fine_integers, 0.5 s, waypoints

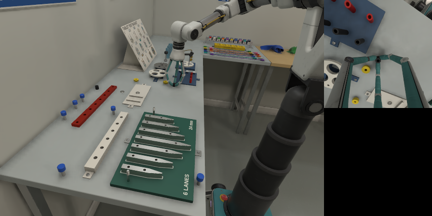R 449 -395 16, 0 0 -100, 5 100 0, 12, tips 0 -12 198, 11 6 199, -11 7 199. Base. Camera 378 591 473, 11 -84 -54, -98 -17 7
44851,-39462,1635,793,31387,8,1182,0,-1165,19846,1060,595,19867,-1139,653,19898,0,0,0

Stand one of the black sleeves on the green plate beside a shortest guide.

45047,-38060,6237,793,31387,7,15,0,-4,19456,-518,-238,19225,522,-335,19222,6,52,1
